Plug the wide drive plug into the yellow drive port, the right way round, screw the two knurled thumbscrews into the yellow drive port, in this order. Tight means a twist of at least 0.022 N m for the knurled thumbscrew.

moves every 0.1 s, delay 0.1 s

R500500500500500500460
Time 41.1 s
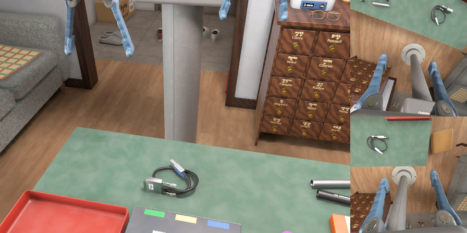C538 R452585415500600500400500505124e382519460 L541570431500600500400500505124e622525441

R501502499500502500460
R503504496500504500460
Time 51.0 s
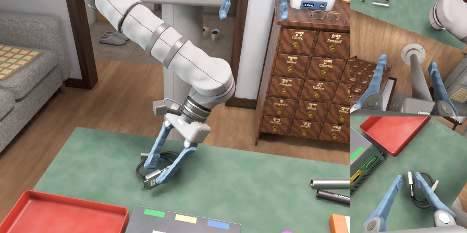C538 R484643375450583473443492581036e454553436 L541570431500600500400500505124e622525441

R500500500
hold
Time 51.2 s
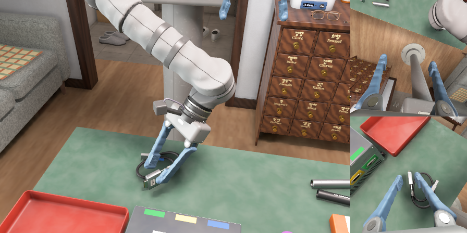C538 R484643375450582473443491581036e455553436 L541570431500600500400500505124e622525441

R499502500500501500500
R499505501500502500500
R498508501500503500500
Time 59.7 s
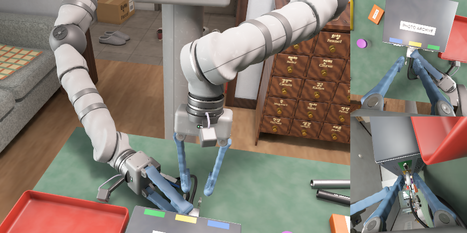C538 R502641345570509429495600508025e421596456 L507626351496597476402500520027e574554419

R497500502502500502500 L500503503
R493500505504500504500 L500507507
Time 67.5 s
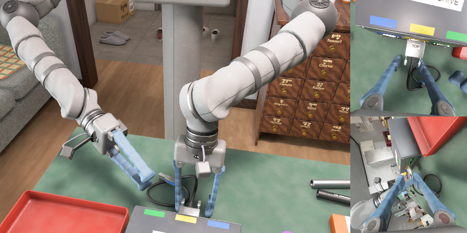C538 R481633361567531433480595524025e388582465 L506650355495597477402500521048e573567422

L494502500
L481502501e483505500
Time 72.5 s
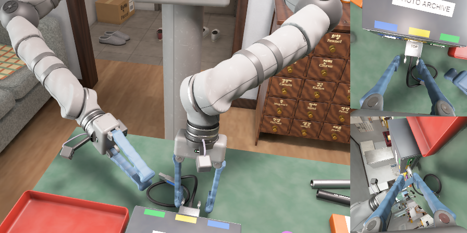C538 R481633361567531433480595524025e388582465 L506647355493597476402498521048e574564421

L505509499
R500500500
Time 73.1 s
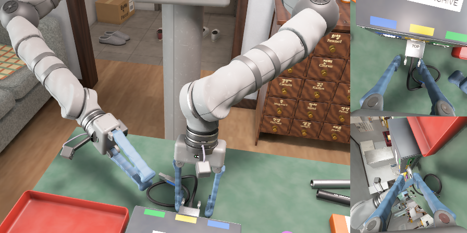C538 R481633361567531433480595524025e388582465 L506649355495597476402500520048e572565421

L478492502
L486479501
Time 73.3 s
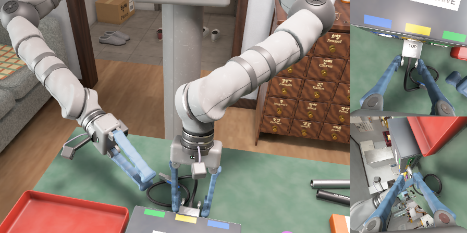C538 R481633360567531433480595524025e388583465 L503650355496597477402500520049e569565421

R500500500 L494473500
L495473501
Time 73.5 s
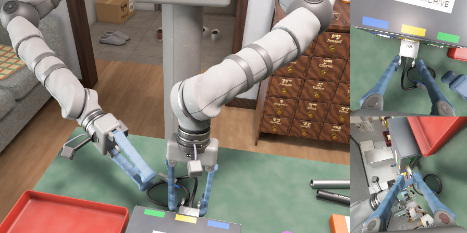C538 R482633360567532433479595524025e388583465 L503646355495597477402500519049e570563420

R500500500 L499478500
L503480500
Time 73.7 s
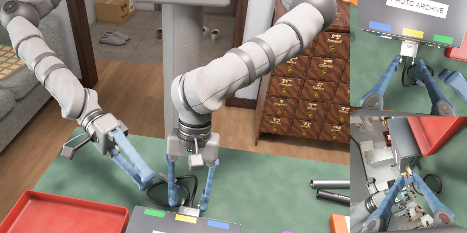C538 R481633360567532433479595524025e388583465 L503644355495597477402500519049e570561420

R500499501 L503477501e510491499
L503479504499501500521
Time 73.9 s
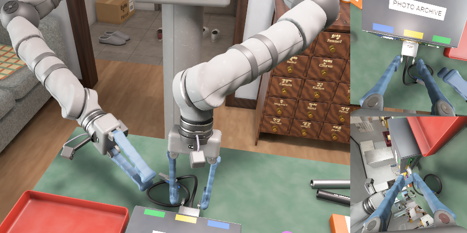C538 R481633361567531433480595524025e388583465 L503640355495597477402499520048e572559420

L506478509
R500500500 L506474514
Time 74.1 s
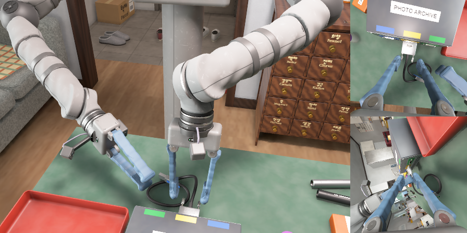C538 R481633361567531433480595524025e388583465 L504637356495597476402500520048e574558420

R500500500 L505469518
L505469521
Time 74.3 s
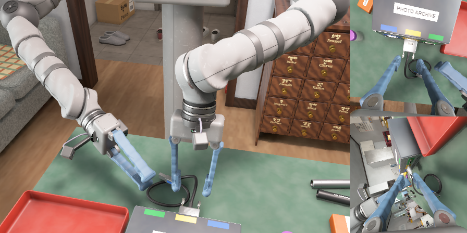C538 R481633361567531433480595524025e388582465 L505632359495597476402500520064e577555420

L505473518
R500500500 L503480515
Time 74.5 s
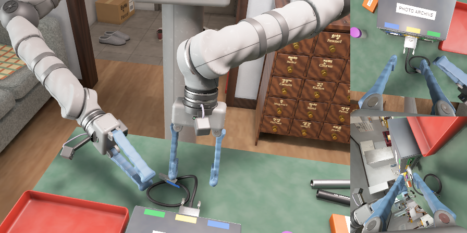C538 R481633361567531433480595524025e388582465 L505627362495597476402500520070e580552420

L502488509
hold
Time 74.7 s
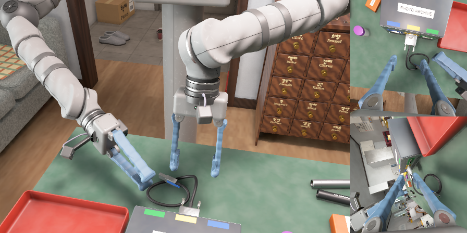C538 R481633361567531433480595524025e388582465 L506625364495597476402500520070e582551420

hold
hold
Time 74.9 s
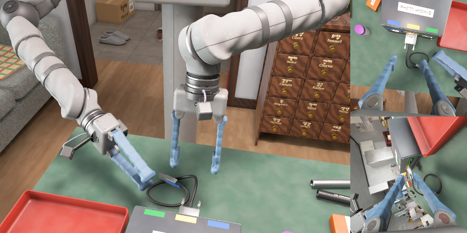C538 R481633361567531433480595524025e388582465 L506624365495597476402500520070e582550420

hold
hold
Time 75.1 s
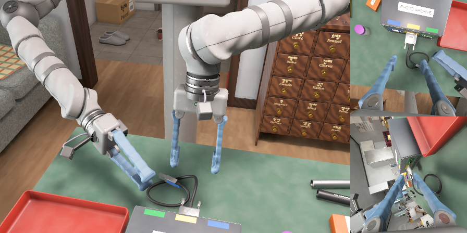C538 R481633361567531433480595524025e388582465 L506624365495597476402500520070e582550420

hold
hold
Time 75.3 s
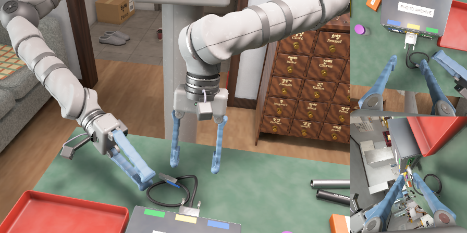C538 R481633361567531433480595524025e388582465 L506624365495597476402500520070e582550420

hold
hold
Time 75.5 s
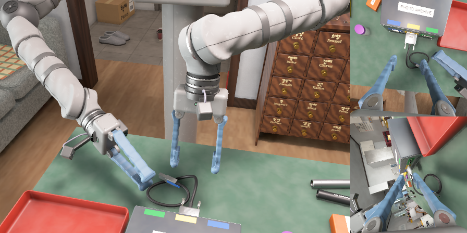C538 R481633361567531433480595524025e388583465 L506624365495597476402500520070e582550420

hold
hold
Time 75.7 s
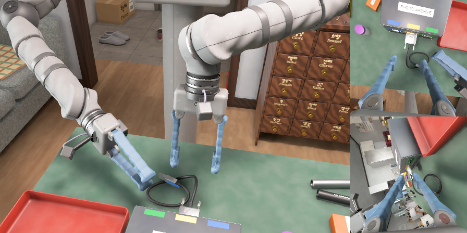C538 R481633361567531433480595524025e388583465 L506624364495597476402500520070e582550420

done
